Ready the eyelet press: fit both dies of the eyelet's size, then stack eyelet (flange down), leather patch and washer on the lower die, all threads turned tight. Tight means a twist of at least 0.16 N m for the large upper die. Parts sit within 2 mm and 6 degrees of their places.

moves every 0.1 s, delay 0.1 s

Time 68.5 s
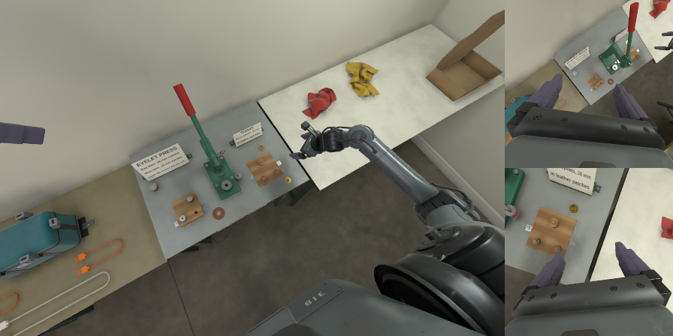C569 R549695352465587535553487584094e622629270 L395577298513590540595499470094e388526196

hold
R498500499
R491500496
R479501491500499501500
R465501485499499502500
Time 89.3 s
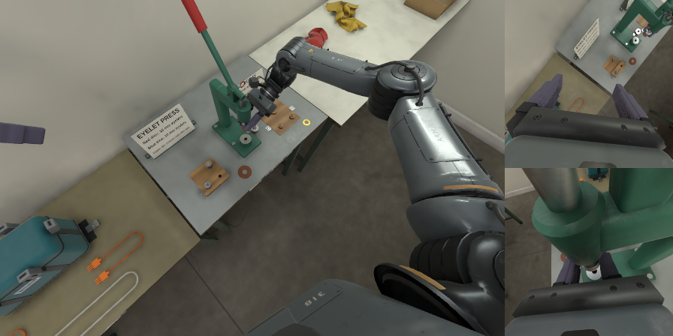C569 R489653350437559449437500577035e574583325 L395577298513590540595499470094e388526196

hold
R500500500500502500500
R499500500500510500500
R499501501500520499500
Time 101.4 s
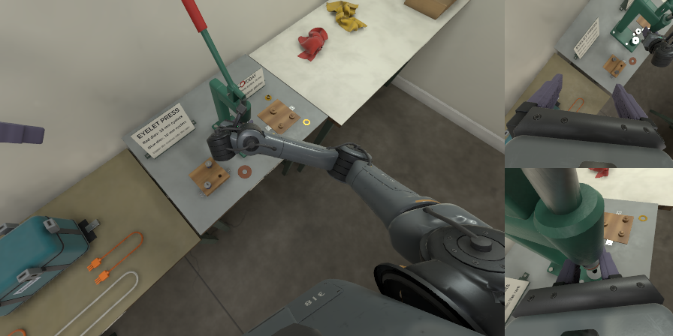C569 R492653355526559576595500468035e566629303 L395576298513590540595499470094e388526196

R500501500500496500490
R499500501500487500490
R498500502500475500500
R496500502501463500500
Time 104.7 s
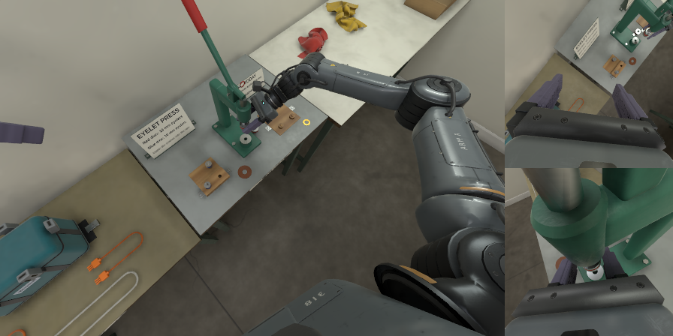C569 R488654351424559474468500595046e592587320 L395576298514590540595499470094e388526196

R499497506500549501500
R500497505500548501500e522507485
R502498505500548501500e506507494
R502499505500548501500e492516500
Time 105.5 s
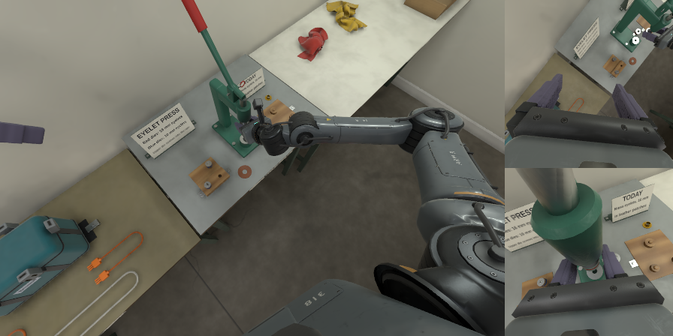C569 R490653355468559574592500539046e595607312 L395576298513590540595499470094e388526196

R503499501501546500500
R505502499500545499500e436551474
R505502497499536499500
R503500498500524499460
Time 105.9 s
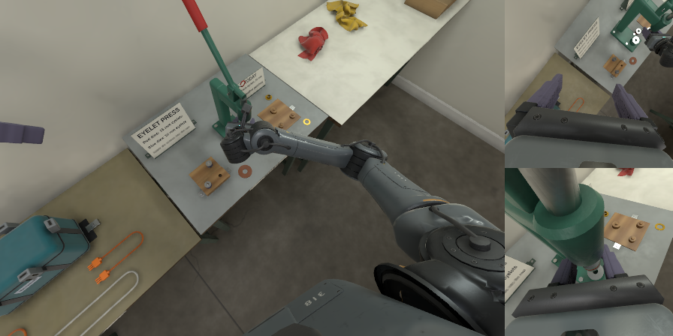C570 R492653355513559580599501483046e575627304 L395576298513591540596499470094e388526196

R501500499500512499460
R500500499500503500460
R500500500500500500500
hold
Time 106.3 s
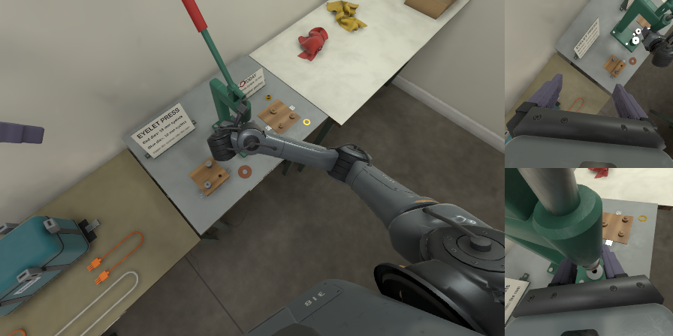C569 R492652355526559576595500468046e566629303 L395576298513590540595499470094e388526196

R499500500500500500461
hold
hold
R500500500500496500500
R499500501500487500500
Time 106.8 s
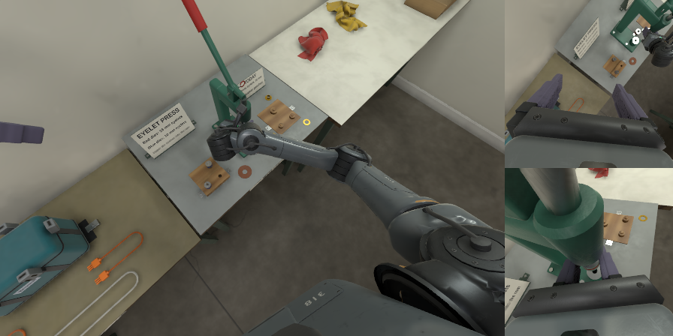C569 R492652355526559576595500468035e566629303 L395576298513590540595499470094e388526196

R498500501500475500500
R496499502501462500500
R495499501501457500500
R495500500500459500500e558428530
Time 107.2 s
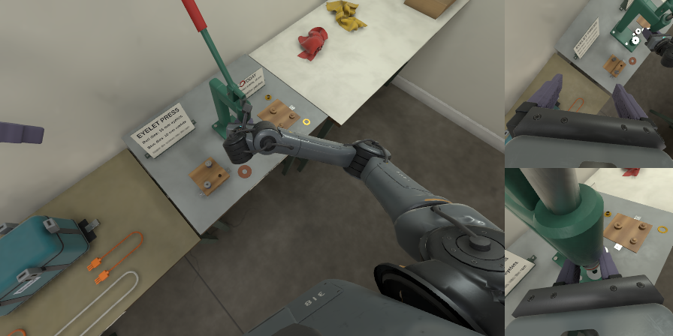C570 R491652355497559581600500504035e580624306 L395576298514590540595499470094e388526196

R496501499500463499500e551435517
R497501498500462500500e545456499
R496501498500457500500
R496500497500454500500
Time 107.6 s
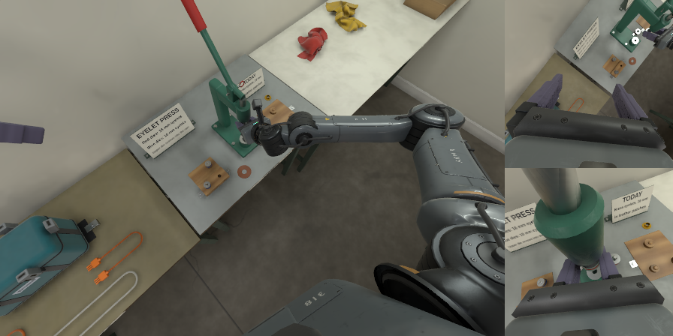C569 R489653354451559565580500560035e603598313 L395576298514590540595499470094e388526196

R497500496500455500500
R497501496500454500500
R498501495501453499500
R499502495501452499500
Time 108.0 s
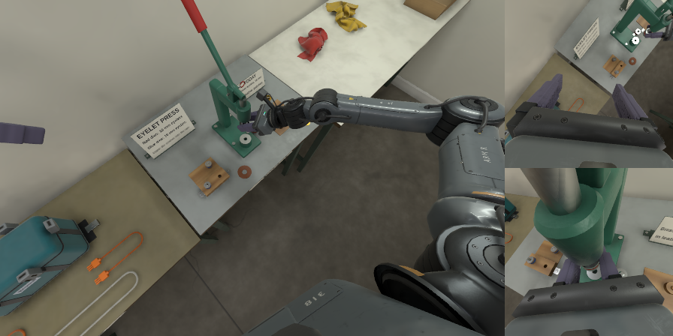C569 R489653353421559518522500598035e610590312 L395577298514590540595499470094e388526196

R499502494500452500500
R500502494500457500500
R500501495500466500500
R500501497501478500500
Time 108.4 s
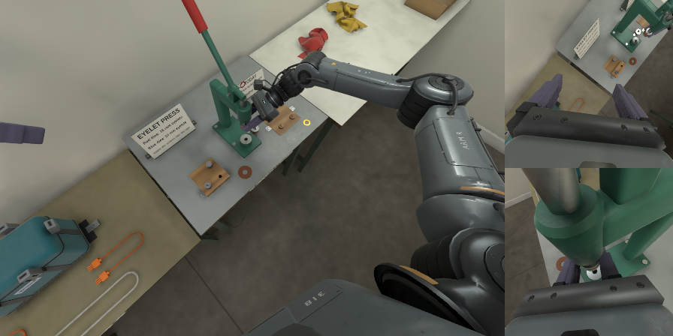C569 R489653351428559462453500588035e589585322 L395576298513590541595499470094e388526196

R500500498501490500500
hold
hold
hold
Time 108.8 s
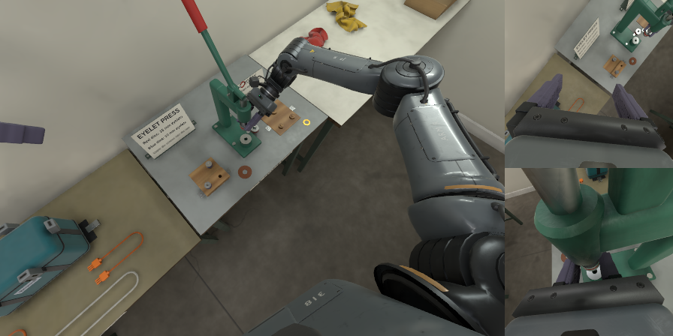C569 R489653350437559449437500578035e576580325 L395576298513590540595499470094e388526196

R500500500500500500500
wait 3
R500500499500500500511
hold
hold
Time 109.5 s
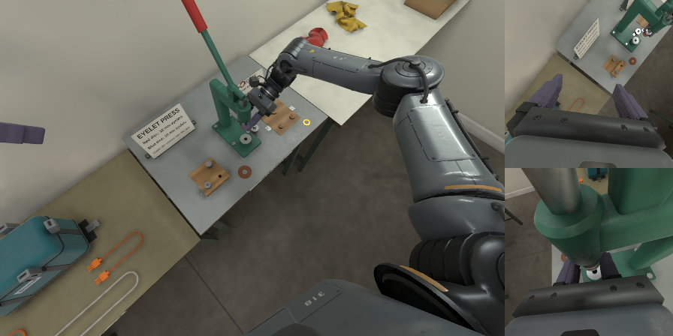C569 R489653350437559449437500578035e576580325 L395576298513590540595499470094e388526196

hold
hold
hold
R500501501500503500500
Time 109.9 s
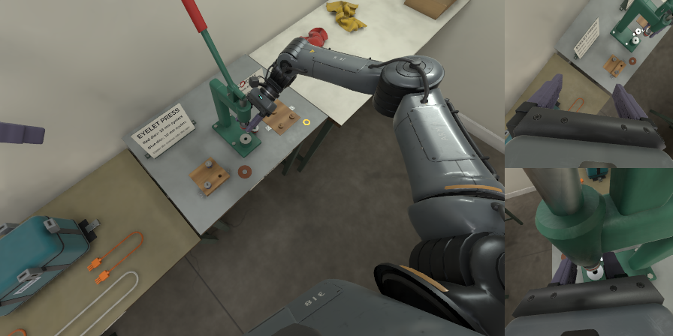C569 R489653350437559449437500578046e576580325 L395576298513590540595499470094e388526196

R499501501500511500500
R499502501500522500500
R499501502501535500500
R499499505501544500500
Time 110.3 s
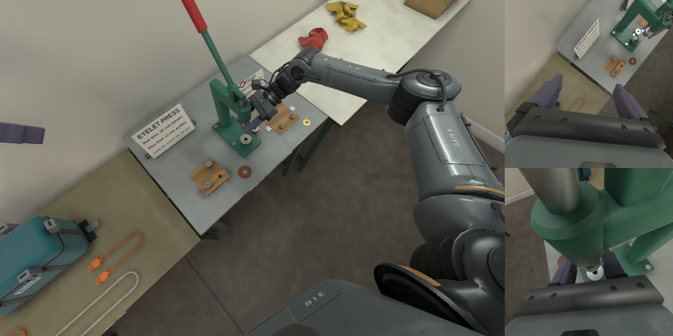C569 R488654351427559465457500590046e587585323 L395576298514590540595499470094e388526196

R500497506500548500500
R500497506500549501500
R500498505500549502500e518507487
R501499504500548501500e501510496
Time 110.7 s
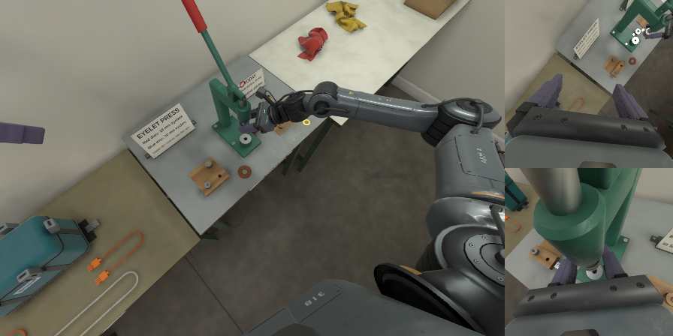C569 R488653353423560521526499596046e609593311 L395576298514590540595499470094e388526196

R502499504500547500500
R502500504500546500500
R503501502500545500500
R502499501501544500500
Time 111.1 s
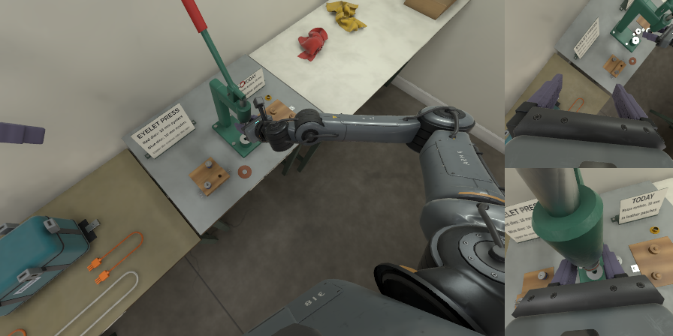C569 R490653355454560566582500557046e604599312 L395577298513590540595499470094e388526196

R502498502501545500500
R504500501501547500500e433566472
R506503498500543499500
R505501497500533499460
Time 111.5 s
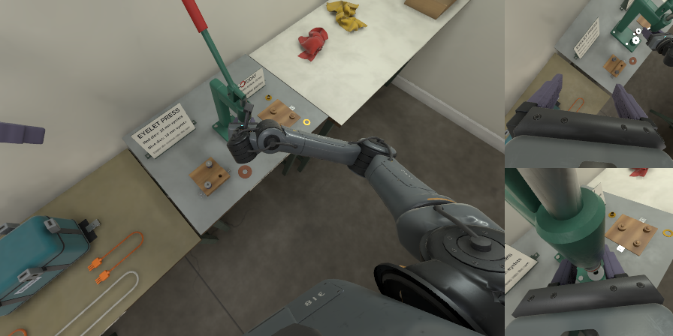C570 R491653355505559581600501493046e579624306 L395576298513591540596499470094e388526196

R502500499500520499460
R500500499500509500460
R500500499500502500500
hold
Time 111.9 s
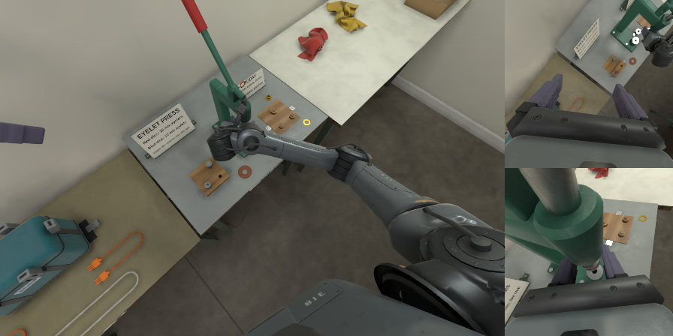C569 R492653355526559576595500468045e566629303 L395576298513590540595499470094e388526196

R500500500500500500462
hold
R500500501500493500500
R499500501500483500500
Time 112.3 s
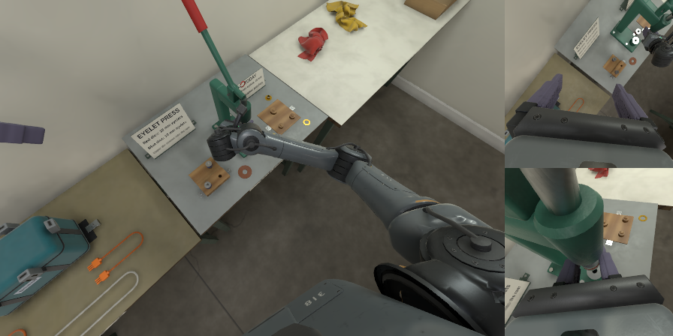C569 R492653355525559577595500469035e566629303 L395576298513590540595499470094e388526196

R497500502500471500500
R495499502501460500500
R494499501501456500500e562440529
R495500500500459500500e557428526
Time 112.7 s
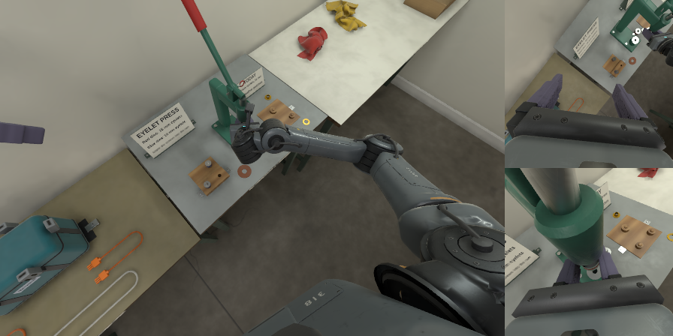C570 R490652355486559580598500517035e582622307 L395577298514590540595499470094e388526196

R496501499500461499500e550440511
R496501499500459499500e543460497
R496501498500456500500e535472492
R496500497500455500500
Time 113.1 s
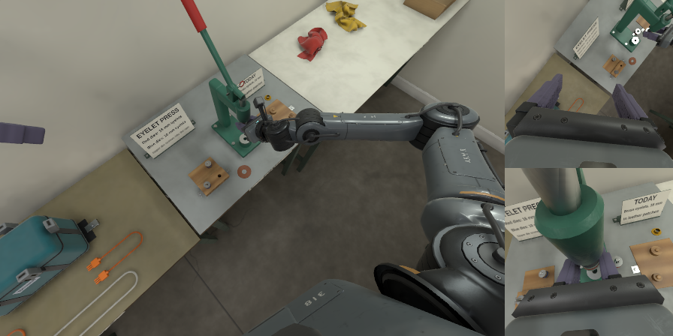C570 R489653354442559556569500572035e604597313 L395577298514590540595499470094e388526196

R497500496501454500500
R497501496501453500500
R498501495501453500500
R498502495501453500500
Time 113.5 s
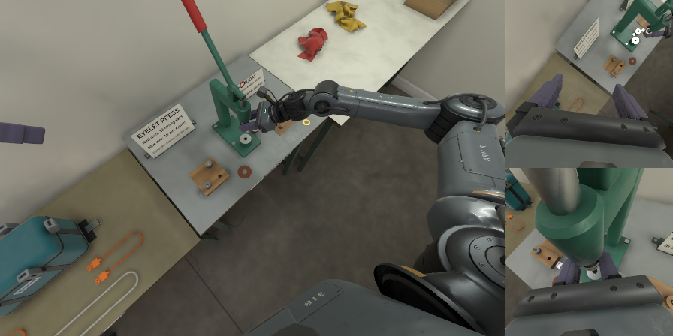C569 R489653352419559504506500600035e609590312 L395577298513590540595499470094e388526196

R499502494501453500500
R500502495500460500500
R500501496500470500500
R499500497501483500500
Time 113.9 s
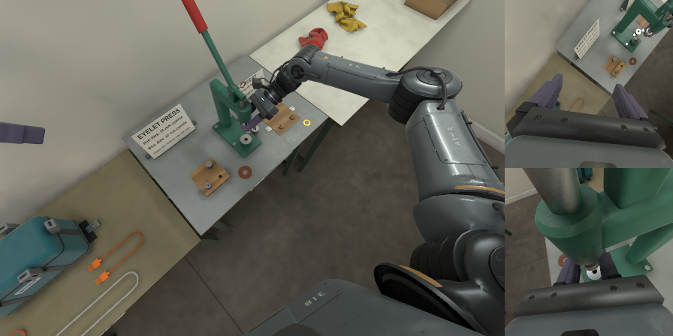C569 R489653351432559455445500583035e586584323 L395576298513590541596499470094e388526196

R499500498
R499500499500498500500
hold
hold
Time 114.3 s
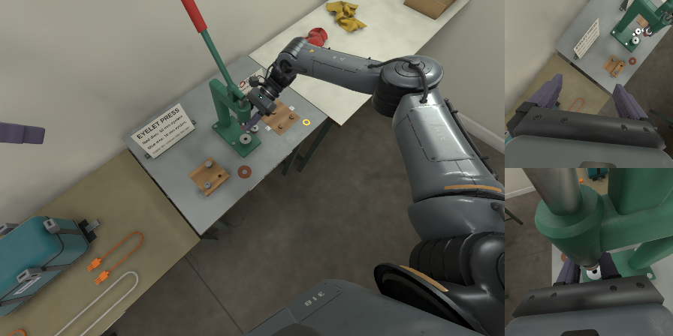C569 R489653351437559449437500577035e575580325 L395576298513590540595499470094e388526196

R499500499500500500511
hold
hold
hold
hold
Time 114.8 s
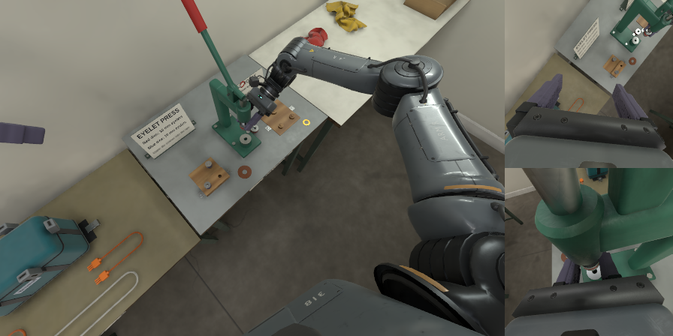C569 R489652350437559449437500577042e575580325 L395576298513590540595499470094e388526196

hold
hold
R500501500500507500500
R499501500500517500500
R500502502500529500500e561519482
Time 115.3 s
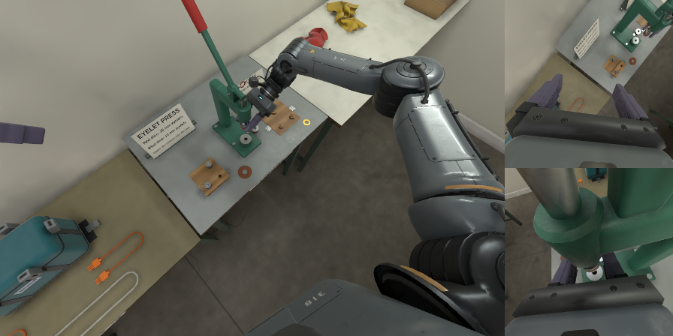C569 R488653350435559451440500580046e578582325 L395576298513590540595499470094e388526196

R500500505501540500500
R499498506501547500500
R500497506500549501500
R500497506500549501500
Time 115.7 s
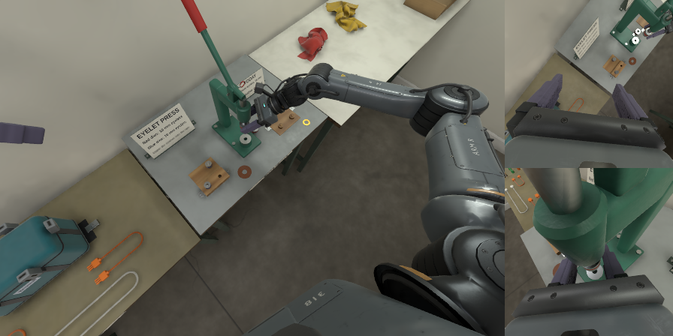C569 R488653352420560492490499599046e604590315 L395576298514590540595499470094e388526196

R502498506500548501500
R502499505500547501500
R503500503500547501500
R503500503500546500500
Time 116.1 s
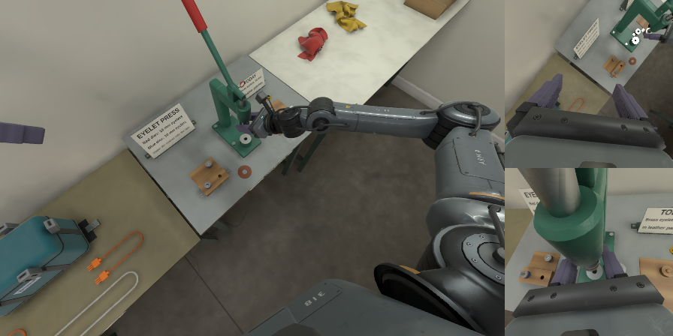C569 R489653354439559552565500576046e606598311 L395576298514590540595499470094e388526196

R503501502500543500500
R502499502501541500500
R503499502501542500500
R505501501500545499500
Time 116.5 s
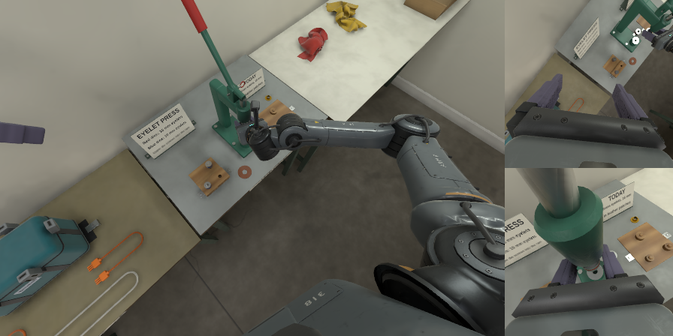C569 R490652355476559577595501530046e591612311 L395576298513590540595499470094e388526196

R505502498499540499500e443535480
R503501497500530499460e459512492
R503500499501517499460
R501500499500506499460
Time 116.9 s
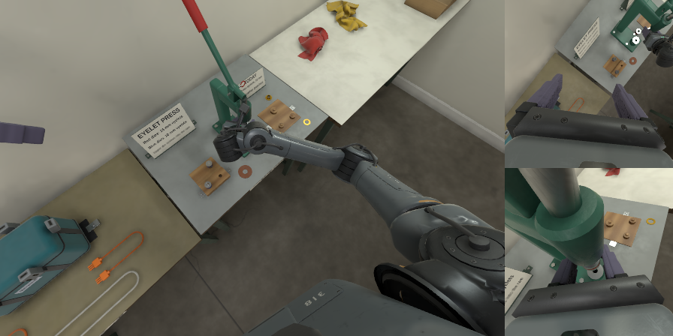C569 R492652355521559578596500474046e568629302 L395576298513590540596499470094e388526196

hold
R499500500500500500460
hold
hold
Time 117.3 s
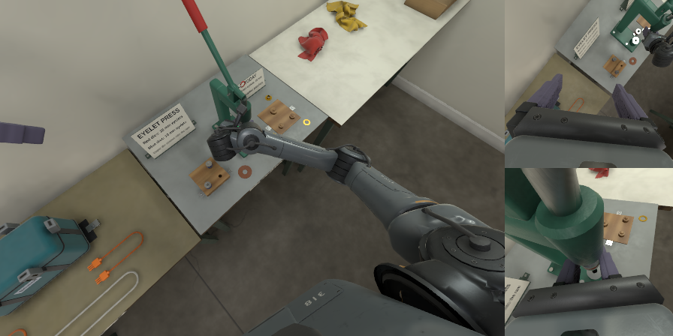C569 R492652355526559576595500468035e565630302 L395576298513590540595499470094e388526196

R500500501500492500500
R499500502500481500500
R497500502501469500500
R495499502501460500500
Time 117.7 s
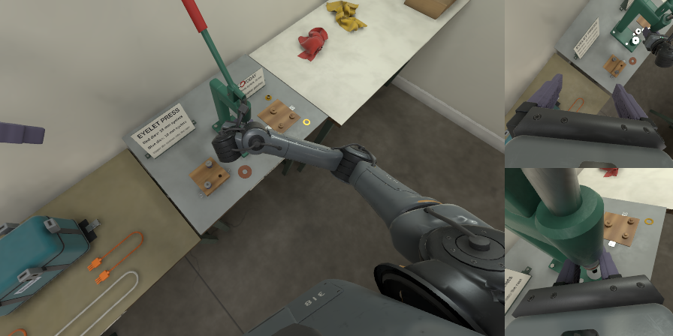C570 R492652355515559579598500481035e570629303 L395576298513590540595499470094e388526196

R495500501500459500500e559436532
R496500500500464500500e552427528
R497501500500467500500e543443511
R496501499500464500500
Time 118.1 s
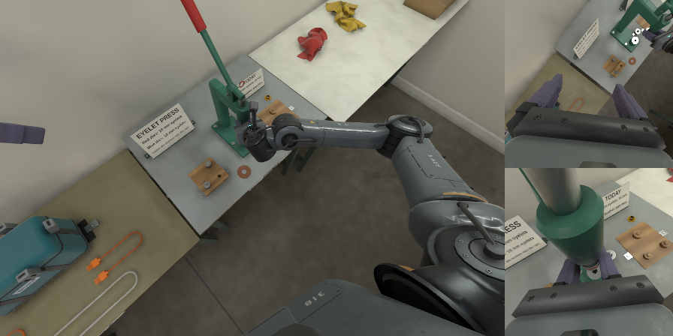C569 R490652355469559575592500538035e594605314 L395577298514590540595499470094e388526196

R496501498500458500500
R496501497500454500500
R496501497500454500500
R497501496500454500500
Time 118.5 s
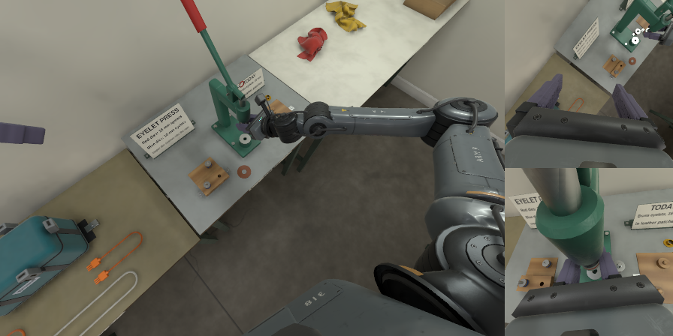C569 R489652353428559536545500589035e610590311 L395577298514590540595499470094e388526196

R497501495500453500500
R498502495501452500500
R499503494500451500500
R499502495500457500500
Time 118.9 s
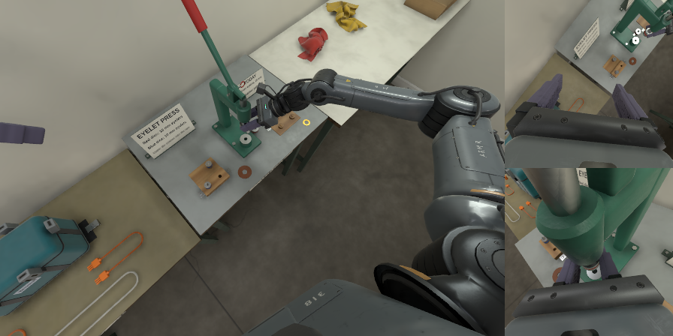C569 R489652352420559487483500599035e603588316 L395576298513590540595499470094e388526196

R500502495500468500500
R499501497501480500500
hold
R499500498500498500500
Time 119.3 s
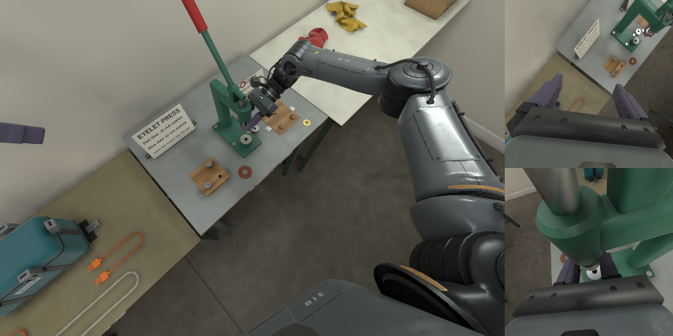C569 R489652350436559450438500579035e577580325 L395576298513590540595499470094e388526196

hold
hold
R499500498500499500511
hold
hold
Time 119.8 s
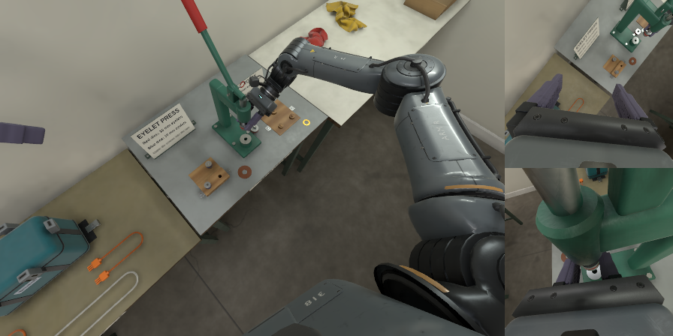C569 R489652350437559449437500577035e576580325 L395576298513590540595499470094e388526196

R499501499
hold
hold
R500500500500506500500
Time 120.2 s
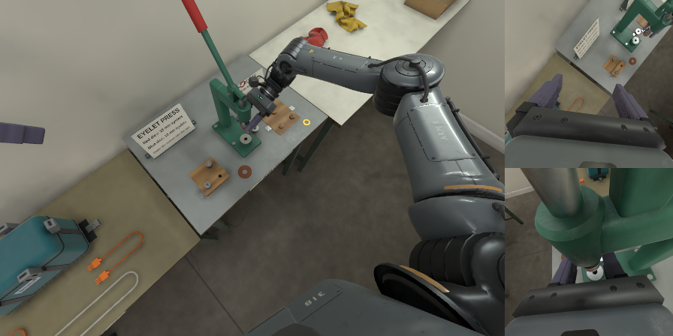C569 R489653350438559449436500577046e575580325 L395576298513590540595499470094e388526196

R499501500500515500500
R500502502500527500500e557519484
R499501504500539500500
R499498505501547500500
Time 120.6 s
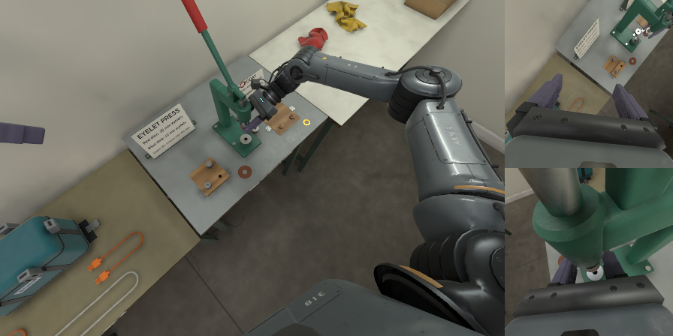C569 R488653350428559464455500589046e590585322 L395576298514590540595499470094e388526196

R500497506500550501500
R500497506500549501500
R501499505500548501500e511509491
R502499504500547501500e494511500
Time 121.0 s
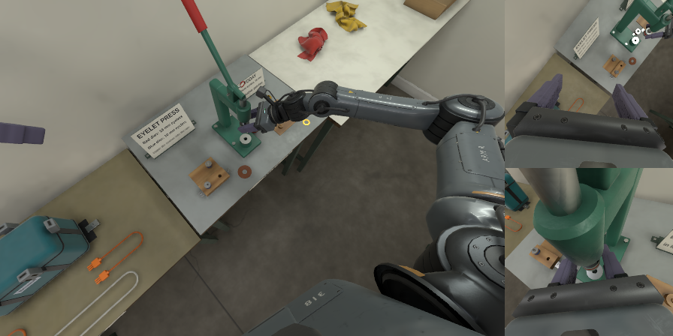C569 R488653353422560520525500597046e610591312 L395577298514590540595499470094e388526196

R502500503500547501500
R503501502500545500500
R502501501500540499500
R501500502501535499500
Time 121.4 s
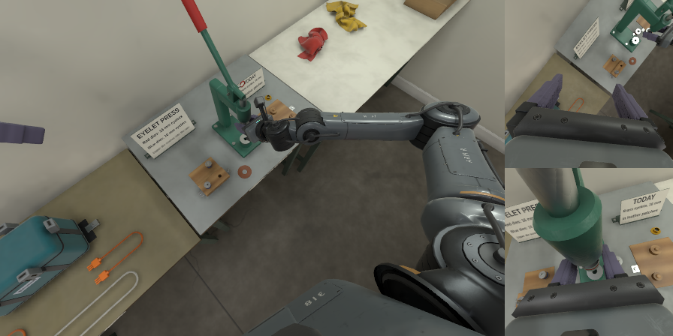C569 R490652354458559568585501552046e598602314 L395576298513590540595499470094e388526196

R501499502501534500500
R503500501500535500500e446570468
R505503499500536499500
R504503498500533499500
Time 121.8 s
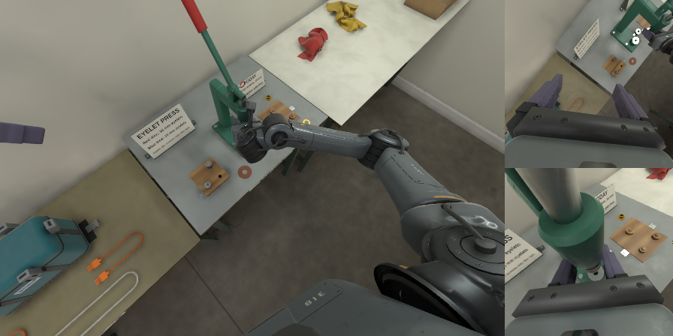C569 R491652356492559580600501510046e581623307 L395576298513590540595499470094e388526196

R502500499500528499460
R501500499500518499460
R500501498500507500460
R500501499
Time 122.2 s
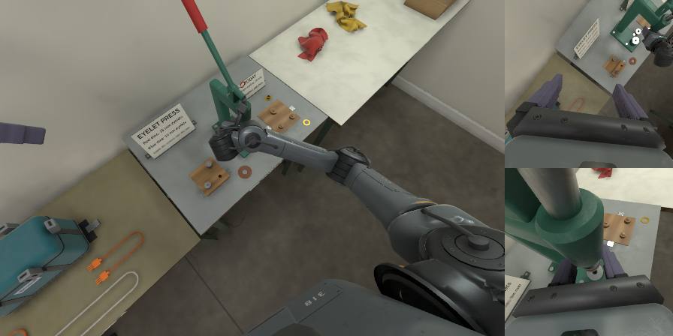C569 R492652355525559577595500469046e565631301 L395577298513590540595499470094e388526196

R500500500500500500490
R500500500500500500490
R500500500500500500490
R500500500500493500500
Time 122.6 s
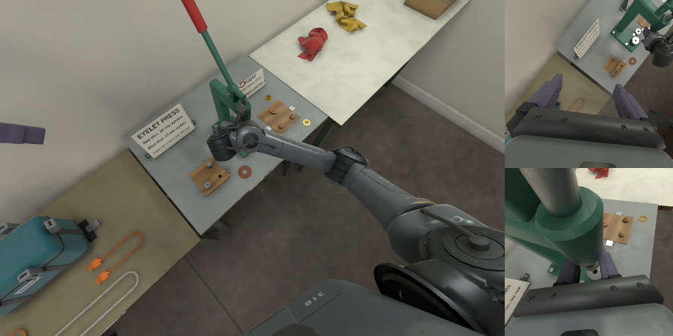C569 R492652355526559577595500468035e564631301 L395577298513590540595499470094e388526196

R499500500500483500500
R497500502500472500500
R495499501501462500500
R495499500501461500500e557440533
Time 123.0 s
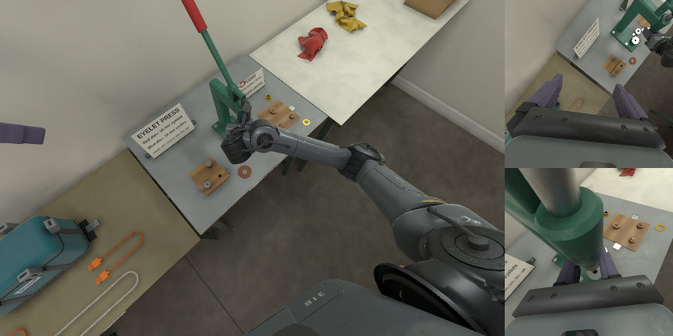C570 R491652355500559581600500499035e574628303 L395577298514590540595499470094e388526196

R496500499500467499500e549431531
R497501499499472499500
R497501499499469499500
R496501498499462500500
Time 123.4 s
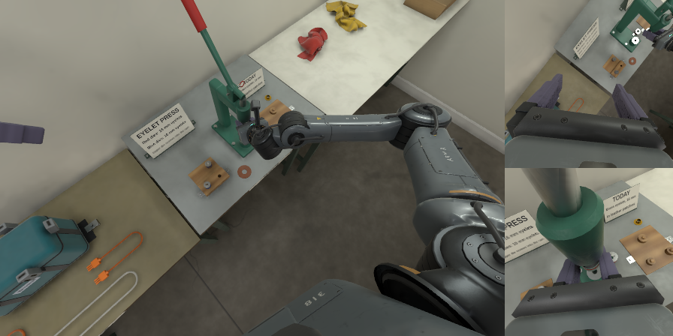C569 R490652355462559571588500547035e595601315 L395576298514590540595499470094e388526196

R496501497500457500500
R496501496500455500500
R498500496500459500500
R499500497500469500500
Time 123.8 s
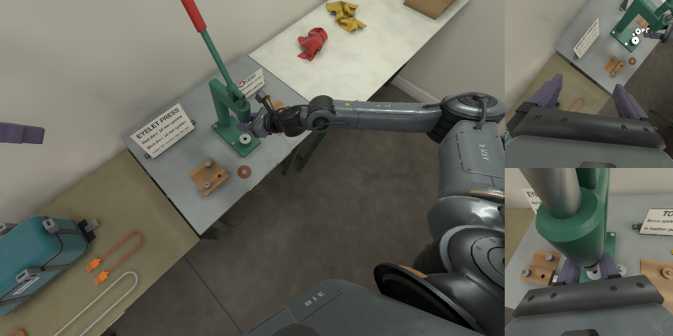C569 R488652353425559528535500594035e610588312 L395576298514590540595499470094e388526196

R499500497500476500500
R499500497500477500500
R499500497500477500500
R499500497500477500500
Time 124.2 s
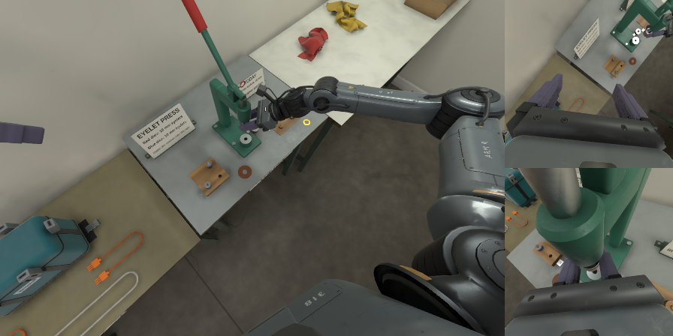C569 R488652352420559503504500600035e608587314 L395576298513590540595499470094e388526196

R500501497500477500500
R500501497500477500500
R500501497500477500500
R500501497500475500500
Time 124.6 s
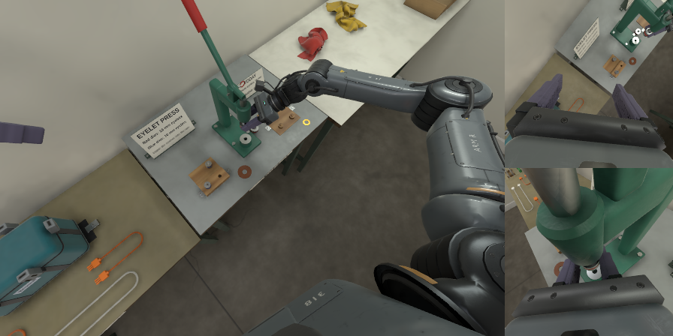C569 R489652351423559477472500596036e600585318 L395576298513590540595499470094e388526196

R499501496500475500500
R500501496501476500500
R500501497501481500500
R500501498501490500500
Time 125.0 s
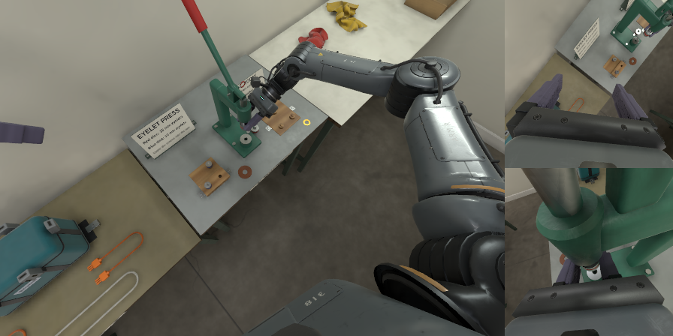C569 R489652350436559451439500580036e579579325 L395576298513590540595499470094e388526196

hold
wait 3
R500501499500498500515
hold
hold
